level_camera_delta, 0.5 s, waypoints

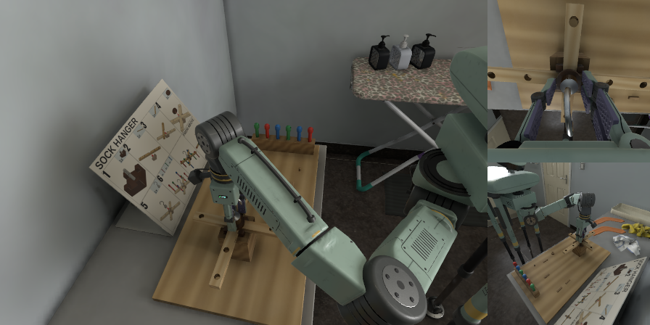R -73 594 432, 0 100 0, 20 0 98, 43. Base. Camera 757, -6 70 72, 100 9 0

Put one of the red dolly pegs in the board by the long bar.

R500478500500500500501
